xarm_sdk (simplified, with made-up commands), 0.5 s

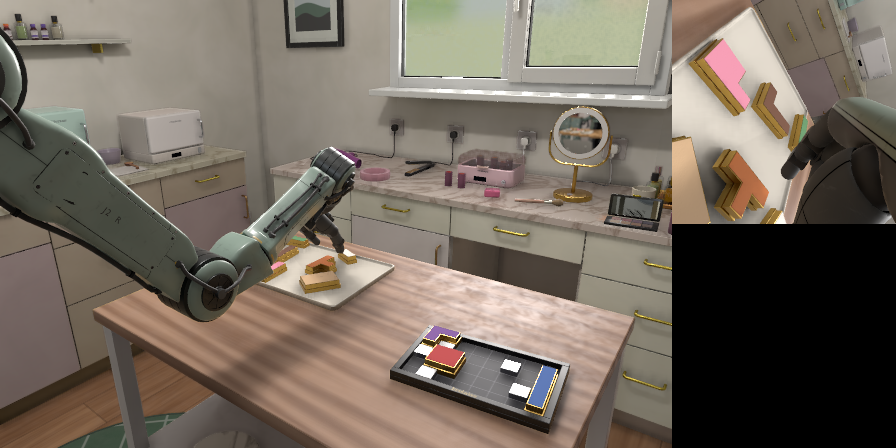R 766 -112 82, 46 -18 -87, 36 93 0, 37, tips 20 18 149, 19 94 150, 8 53 89, -13 48 80. Base. Camera -239 -572 520, 86 37 -33, 39 -92 -3
arm.set_servo_cartesian([765.5, -112.1, 82.1, -179.8, 29.4, 159.1])
arm.set_gripper_position(270)
arm.move_thumb(19.8, 17.7, 148.7)
arm.move_index(19.4, 94.3, 150.4)
arm.move_middle(7.9, 52.5, 89.3)
arm.move_ring(-13.4, 48.4, 79.7)
base.move(0.0, 0.0, 0.0)

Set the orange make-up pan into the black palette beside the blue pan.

arm.set_servo_cartesian([774.0, -102.1, 74.8, -180.3, 29.9, 161.3])
arm.set_gripper_position(272)
arm.move_thumb(19.8, 17.4, 148.7)
arm.move_index(19.4, 94.4, 150.4)
arm.move_middle(8.0, 52.7, 89.0)
arm.move_ring(-13.4, 48.4, 79.8)
